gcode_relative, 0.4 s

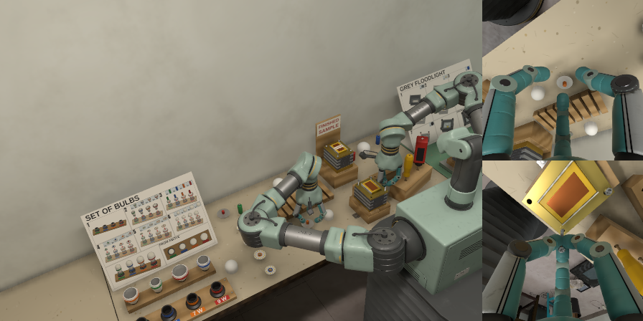R 409 -119 163, 0 0 -100, 25 -97 0, 0, tips 0 -8 146, 6 3 146, -7 4 146. L 429 201 149, 0 0 -100, 0 100 0, 38, tips 0 27 147, 23 -14 147, -24 -13 147. Base. Camera -520 794 1344, 72 -28 -63, -44 -89 -12

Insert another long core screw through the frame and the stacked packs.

T1 G91 G1 X0.0 Y-3.0 Z-1.7 A0.0 B0.1 C0.5 S0.0
T1 M100 (thumb) -1.0 5.8 -3.4
T1 M100 (index) -7.8 -5.3 -6.3
T1 M100 (middle) 7.0 -5.0 -6.0
